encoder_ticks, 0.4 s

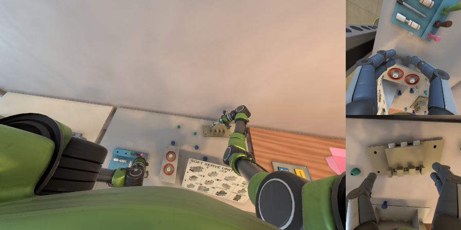R joints 18 22 63 36 -102 68, 560 -307 100, -1 0 -100, 13 -99 0, 119, tips 0 -69 146, 12 68 147, -12 67 147. L joints -89 -56 140 -38 -97 -72, 150 196 188, 0 0 -100, 94 33 0, 32, tips 0 25 145, 12 -24 146, -12 -24 147. Torso joints 788. Base. Camera 100 11 972, 50 8 -86, 16 -99 0
2250,2300,2765,2463,882,2817,119,0,-69,146,12,68,147,-12,67,147,1041,1414,3644,1616,942,1224,32,0,25,145,12,-24,146,-12,-24,147,788,0,0,2048

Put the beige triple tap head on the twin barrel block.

2256,2309,2738,2458,902,2796,119,0,-68,146,12,67,147,-12,67,147,1043,1415,3644,1617,943,1220,32,0,24,145,12,-24,146,-12,-24,147,788,0,0,2048
